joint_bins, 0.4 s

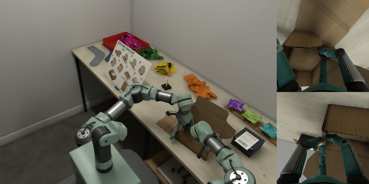R joints 120 29 -111 108 -131 90 163, 597 -147 72, 58 -11 -81, 30 95 8, 19, tips 0 -8 147, 16 8 148, -23 11 147. L joints 101 18 -86 83 -130 115 97, 592 62 39, 21 0 -98, 34 94 8, 76, tips 0 -4 139, 103 -56 122, -16 -7 146. Torso joints 151. Base. Camera -149 -433 984, 48 61 -63, 80 -60 3

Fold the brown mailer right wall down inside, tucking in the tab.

118 120 126 102 153 131 99 10 128 132 124 124 126 125 135 131 125 127 127 128 125 128 127 126 134 128 128 128 123 121 128 128 128 128 128 128 128 128
